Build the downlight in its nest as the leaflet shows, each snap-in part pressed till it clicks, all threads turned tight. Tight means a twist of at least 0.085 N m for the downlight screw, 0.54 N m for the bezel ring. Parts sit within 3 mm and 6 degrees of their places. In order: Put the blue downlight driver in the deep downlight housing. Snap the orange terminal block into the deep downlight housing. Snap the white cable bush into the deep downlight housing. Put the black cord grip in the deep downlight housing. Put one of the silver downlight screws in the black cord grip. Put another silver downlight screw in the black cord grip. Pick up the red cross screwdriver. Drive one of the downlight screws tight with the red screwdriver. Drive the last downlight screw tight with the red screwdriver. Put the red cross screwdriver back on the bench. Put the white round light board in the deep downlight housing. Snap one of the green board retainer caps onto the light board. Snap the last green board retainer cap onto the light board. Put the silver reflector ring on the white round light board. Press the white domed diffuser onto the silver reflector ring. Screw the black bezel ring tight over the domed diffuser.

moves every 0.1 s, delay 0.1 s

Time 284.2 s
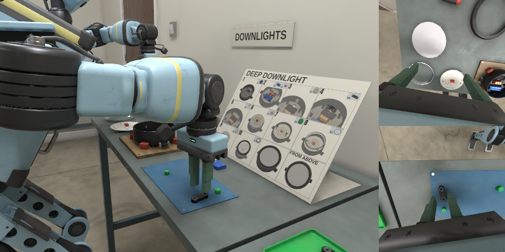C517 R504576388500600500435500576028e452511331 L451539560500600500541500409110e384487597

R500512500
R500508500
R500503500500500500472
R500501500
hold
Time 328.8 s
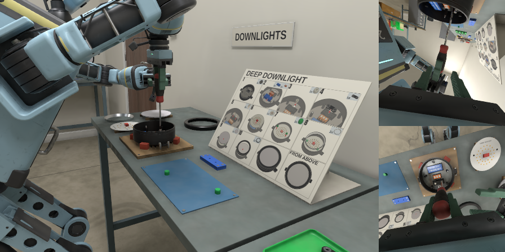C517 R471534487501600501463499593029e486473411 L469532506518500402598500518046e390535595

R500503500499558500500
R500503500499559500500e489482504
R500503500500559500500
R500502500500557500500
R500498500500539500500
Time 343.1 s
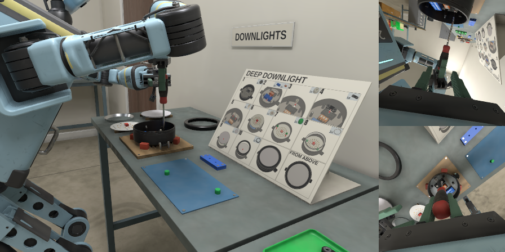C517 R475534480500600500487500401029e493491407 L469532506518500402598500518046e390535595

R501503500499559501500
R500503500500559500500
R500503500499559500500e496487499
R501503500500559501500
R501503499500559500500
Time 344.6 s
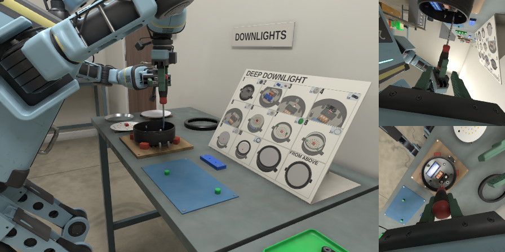C517 R475534480501600501525499597029e485470404 L468532506518500402598500518046e390535595

R500502500499555501500
R500496500499535500500
R500491500499509500500
R500492500500478500500e505509498
R500497500500455500500e513521497
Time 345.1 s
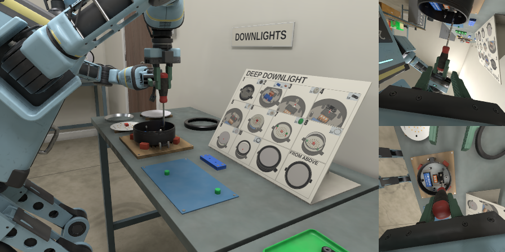C517 R475532480500600500583500556029e481464405 L469532506518500402598500518046e390535595

R501500500500445500500
R501499501501443500500
R500500501501442500500
R500500501500442499500
R500500500500442499500e505512503
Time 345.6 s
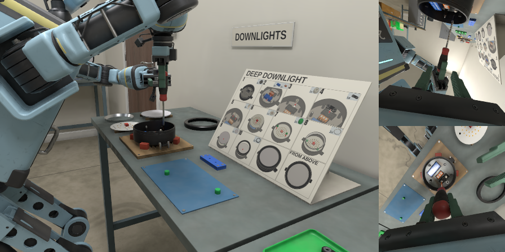C517 R475531480500600501500499600029e487474404 L469532506518500402598500518046e390535595

R500500501500442500500
R500500501500442500500
R500500500500443500500e504510501
R500500500500444500500e502505501
R499500501500446500500
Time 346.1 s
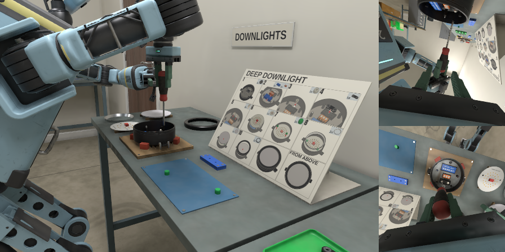C517 R475531480500600500411500547029e490481405 L469532506518500402598500518046e390535595

R499500501500445500500
R500500500500444500500e504512502
R500500500501443500500
R499500500501442500500e503511502
R499500500500442500500
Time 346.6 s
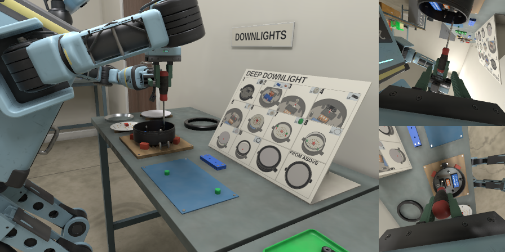C517 R475531480500600500415500447029e492487406 L469532506518500402598500518046e390535595

R499500500500442500500
R499499500500442500500e502508503
R500500499500442499500
R500500499500442499500
R499501500500444500500
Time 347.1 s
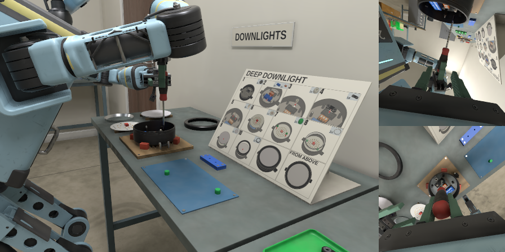C517 R475531480500600500508499400029e493492407 L469532506518500402598500518046e390535595

R500502500500462500500e501504499
R500505500500484500500
R499506500e500498497
R499507500e500500499
R500505499e500500498
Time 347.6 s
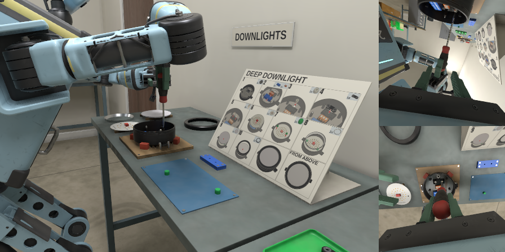C517 R474533480500600499561499420029e494495408 L469532506518500402598500518046e390535595

hold
hold
hold
R501503501500524501500
R501503501500549501500
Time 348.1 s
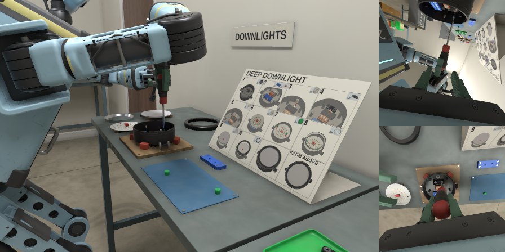C517 R474534480501600500557499418029e494495407 L469532506518500402598500518046e390535595

R500503501500558501500e498490497
R500503500500558500500
R501503500500559500500
R501503500499559501500e498492498
R501503500499559501500
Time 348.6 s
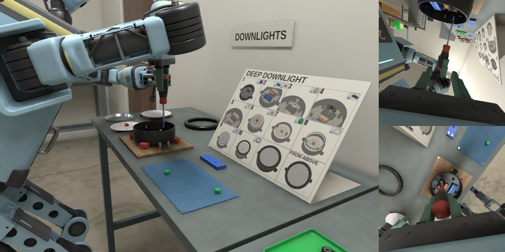C517 R475534480500600500456500410029e493490406 L469532506518500402598500518046e390535595

R501503500499559500500e497489498
R500503499499559500500
R501503499500559500500e496488497
R501503499499559500500
R501503499499559501500
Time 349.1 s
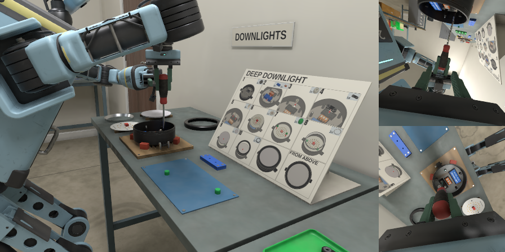C517 R475534480500600501400500498029e491484405 L469532506518500402598500518046e390535595

R500503499499559500500e495486499
R500503499499559500500
R500503499499559500500
R500503499499559501500e494486500
R500503499499558501500
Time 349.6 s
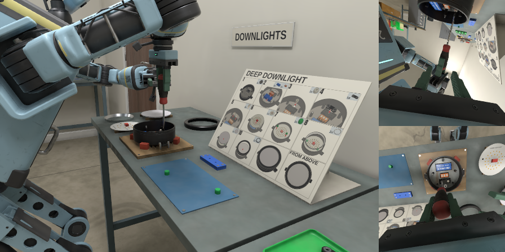C517 R475534480500600501452499588029e488478404 L469532506518500402598500518046e390535595

R499503499499558500500
R499503499499559500500e492485502
R499503499500559501500
R500503499500559501500
R500503500499555500500e490483504
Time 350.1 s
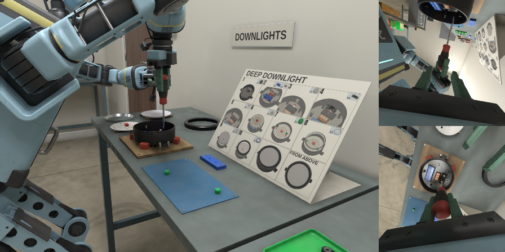C517 R475534480501600501555499583029e484469404 L469532506518500402598500518046e390535595

R500503500499535500500
hold
hold
hold
R500502500500498500500
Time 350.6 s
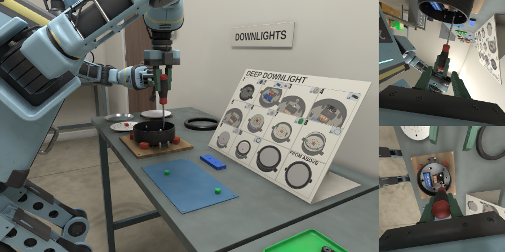C517 R475534480501600500583499556029e482465405 L469532506518500402598500518046e390535595

R500500500499494500500
R501494500499494500500
R500488500500496500500
R499489501500489500500
R499493502500478500500e508513500
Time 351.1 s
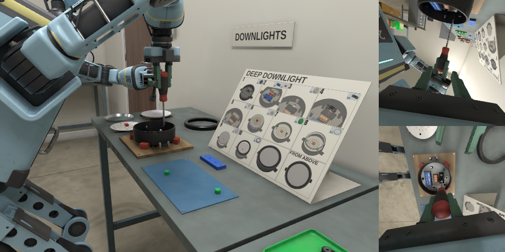C517 R475531480501600500577499563029e482465405 L469532506518500402598500518046e390535595

R499495505500464500500e512520503
R498494506500452500500e509516504
R497493506500446500500e506511506
R496492506500443500500
R497493507501442500500
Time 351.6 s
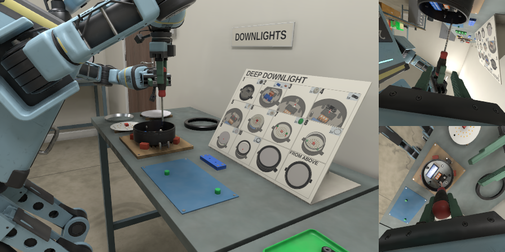C517 R474528482500600500508500600029e486472406 L469532506518500402598500518046e390535595

R497493507501443500500
R497493506500445500500
R497493506500446500500e501503507
R498495505500445500500e500501507
R498496504501444499500
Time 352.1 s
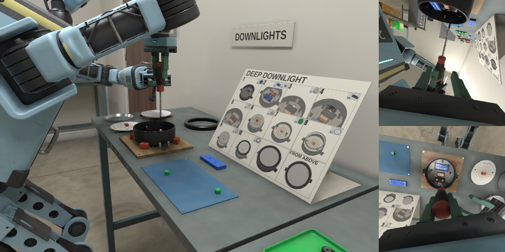C517 R472524486500600500417499556029e488477411 L469532506518500402598500518046e390535595

R499498502501443500500
R500499501500442500500
R500500500500442500500
R499500500500442499500e503510504
R500500500500443499500 L502500491
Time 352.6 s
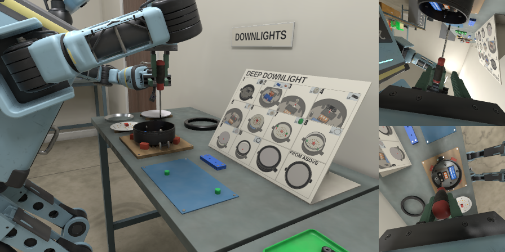C517 R472523487499600500411499454029e490484413 L469532506518500402598500518046e390535595

R500500500500443500500 L503500479
R500500500500443501500 L505500470e518500492
R500500500501445500500 L506500466e521499490
R500500500501455500500e500500499 L505499467
R500500500500468500500e497488497 L504500471500500500460
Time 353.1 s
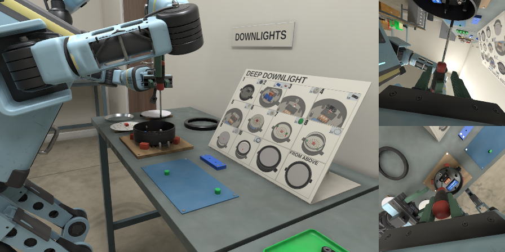C517 R472523487499600500495500400029e492490415 L471532493518500402598500518046e397536591

R500499500500482500500 L503500482500500500460
L501500494500500500460
R500500500500499500500 L500500500500500500472
L500500501
hold
hold
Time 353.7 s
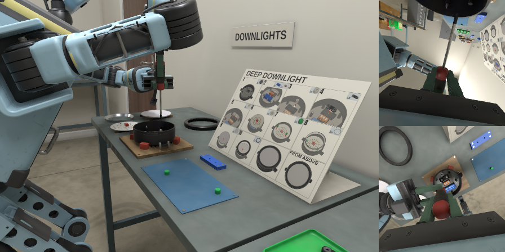C517 R472523487500600500518500402029e491487415 L472532487518500402598500518026e402536588

R500500500500500500521
hold
hold
hold
R500495500
R500484500e494481498
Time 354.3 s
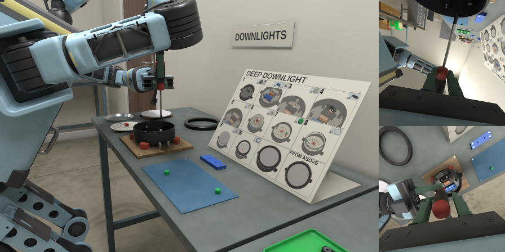C517 R472523487500600500518500402050e491487415 L472532487518500402598500518026e402536588

R501472498e490470495
R503462494e490473494
R507466485
R514487470e499494470
R520507458e500499454 L502501504502500501500
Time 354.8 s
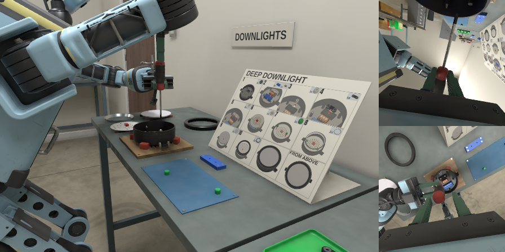C517 R473508484500600500518500402050e488476411 L472532487518500402598500518026e402536588

R521516453500503500500e501508450 L505503515507499502500
R520519454500508500477e500514453 L507505529512498503500
R519523457499516500500 L510508541516498505500
R519526458499524500500 L512510549519498506500
R519528459499531500500 L513510553521498506500
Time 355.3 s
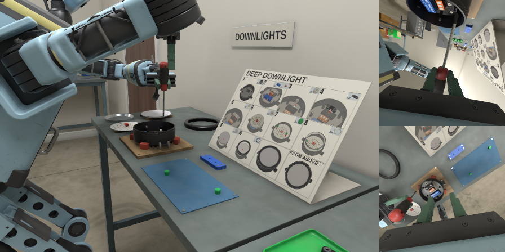C517 R484516460499600500505500400031e488481386 L475534498520516403598502520026e400526593

R519530459500535500500 L513510554522497506500
R518530460500537499500e487517461 L512510553521497506500
R517530460499538499500e484515463 L512509554521497506500e502472499
R517530460499538500500e483516465 L512509554521498506500e504472497
R518530460500538500500 L512509554522498506500e508477495
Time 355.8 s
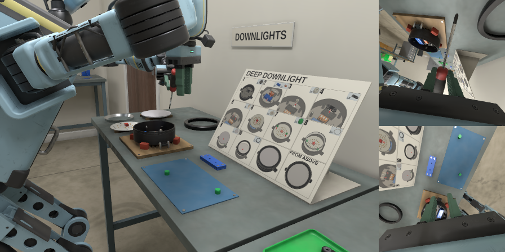C517 R494532438500600500443500418027e482491364 L481540527520554418596505527026e397510596

R518530460500538500500 L512510554522497506500e509481494
R518530460500538499500 L512508555521497506500
R518531460499538500500 L511508556521497507500
R518530460499538500500 L512508555522498506500
R518531460500538499500 L512508555522498506500
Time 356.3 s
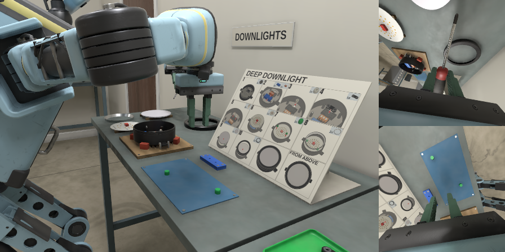C517 R504549417500600500403500476027e472501347 L487544558515583447594505534026e402500592

R517531461500537499500 L511508555521498506500
R516534463499535500500 L511511555521498506500
R513534469499529500500 L511518551520498506500
R509531479500519499500 L510529543517498505500
R505524489500510499500 L507541531513499503500
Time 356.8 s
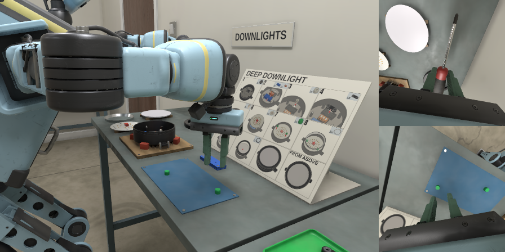C517 R513567397499600500409499541027e463508339 L493550588505598482592502540026e414497584

R502514496 L504550516507500501500e511520494
R500506500 L502552505503501500500
L501547501
R500500501500500500500 L500538499
R500500500 L500525499
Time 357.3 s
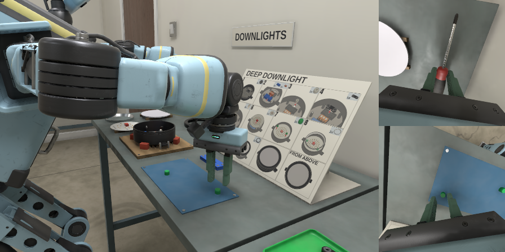C517 R514574394500600500413500549027e463510338 L494574597502600495591500541026e420507580

L500514499
L501506499
L501502500
L500501500
hold
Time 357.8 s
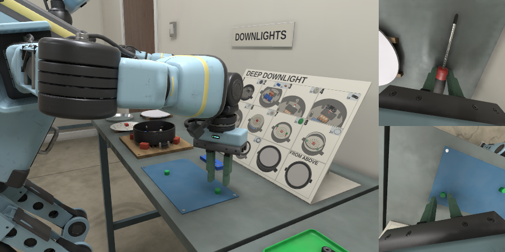C517 R514574394500600500413500549027e463510338 L495581597503600495592500540026e420512579

hold
L500501500500500501514
hold
hold
hold
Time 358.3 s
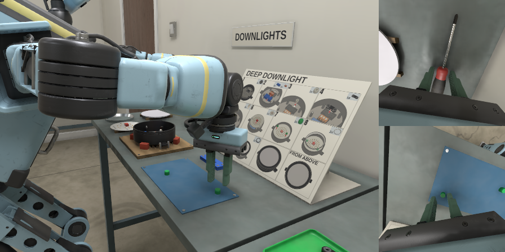C517 R514574394500600500413500549027e463510338 L495582597502600495591500540040e421512579

L500495500
L499484499
L495474496500500500490
L487468486500499500500
L478471477
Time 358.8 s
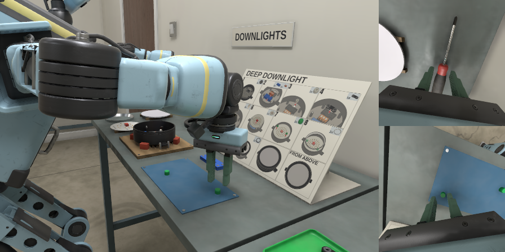C517 R515574394500600500413500549027e463510338 L494576596502600495591500540032e419508581

L471481470501499500500
Re500500500 L466491465e469480518
L464497462500498501500
L464499462500498501500
L464500462500498501500
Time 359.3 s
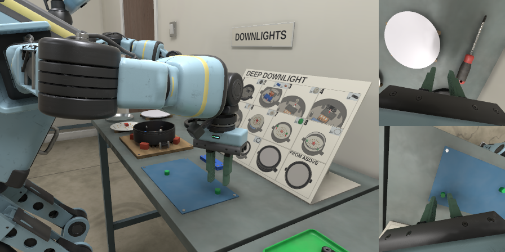C517 R514574394500600500413500549027e463510338 L478567579502600497591500543030e403496592

L463501462
L463501461500499501500e485491505
L464500461501498501500
L464500461
L464501462500499501500
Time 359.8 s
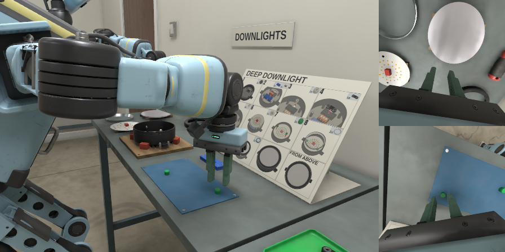C517 R514574394500600500413500549027e463510338 L459566558501600498589499545030e393492595

L464500462500499501500
L464500462500498501500e502492497
L464502462
L466506464500499501500
L474511472500499501500
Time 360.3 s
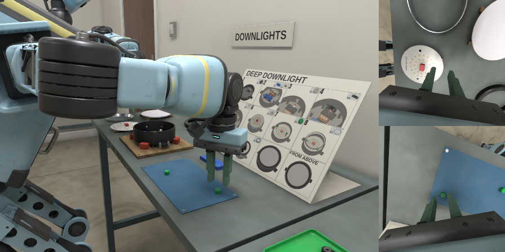C517 R514574394500600500413500549027e463510338 L439567537501600499588500548030e393489595

L484514482
L492511492
L498506498
L500503500
hold
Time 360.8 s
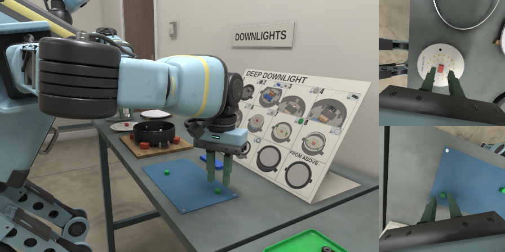C517 R514574394500600500413500549027e463510338 L431572529500600500588500548030e398492593

hold
hold
hold
L500506498500499500500e504499498
L500512497
L500514497
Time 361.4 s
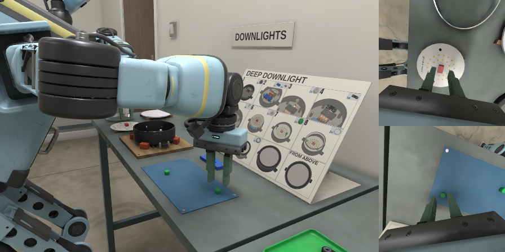C517 R514574394500600500413500549027e463510338 L431574528500600499587500549030e399492593

L500513499
L500509500
hold
hold
L500500500500500500470
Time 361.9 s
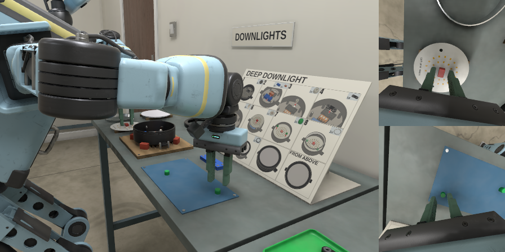C517 R514574394500600500413500549027e463510338 L431579528500600500587500549030e401495592

hold
hold
hold
L500498500
L500487500
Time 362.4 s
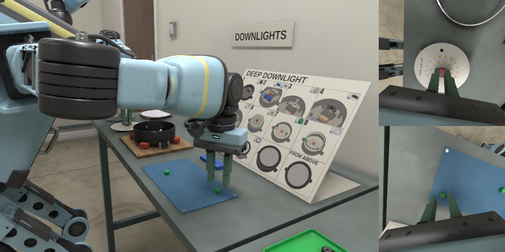C517 R514574394500600500413500549027e463510338 L431579528500600500587500549013e401495592

L501475498
L507464490e502477492
L514461481e513473483
L523470470
L529482461500501500500
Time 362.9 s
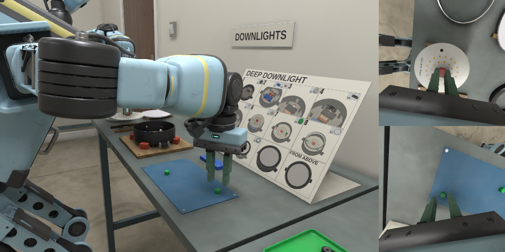C517 R514574394500600500413500549027e463510338 L434565524500600500587500549013e402486589

L532491457
L532496456e539494460
L532498456
L533498457500501499500
L533499457
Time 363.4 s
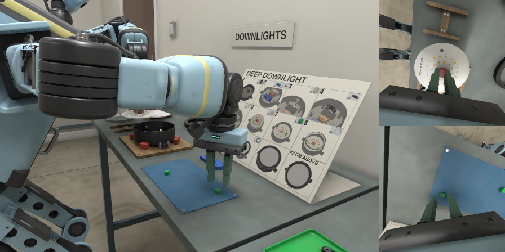C517 R514574394500600500413500549027e463510338 L451559501500600500588500548013e423482569

L531501458
L524507467
L517512478
L509511490e507506487
L503506497e502500495
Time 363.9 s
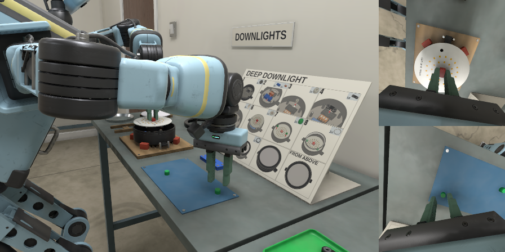C517 R514574394500600500413500549027e463510338 L466562482500600500588500548013e436486550

hold
L500501501
hold
hold
hold
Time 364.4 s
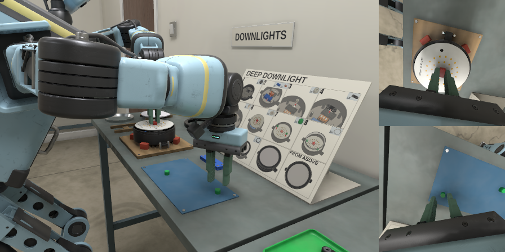C517 R514574394500600500413500549027e463510338 L467564481500600500588500548013e437487548

L499505500500499500500
L499511500500498500500
L499514500
L500512500
L500509500
